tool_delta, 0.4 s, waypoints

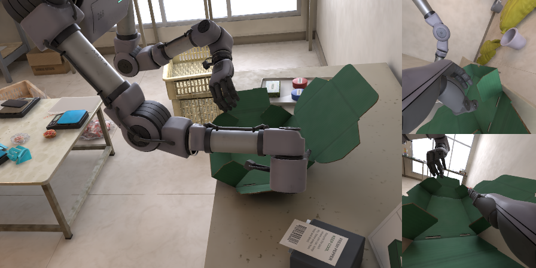R 113 658 799, -17 88 44, 46 -33 83, 27, tips 56 104 75, 30 140 101, 5 151 106, -20 145 97, -44 120 88. L 14 600 1067, 35 85 -39, 44 21 87, 36, tips 15 -21 124, 23 -72 125, 5 -72 125, -13 -73 122, -34 -73 109. Base. Camera 1512, -7 54 84, 99 13 0

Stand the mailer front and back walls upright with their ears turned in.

R498501503501501497501t501500500i501503496m500503496r500500500l500502497 L510497506497498497494t500496500i499504500m500504500r500505500l501504500 B500500500
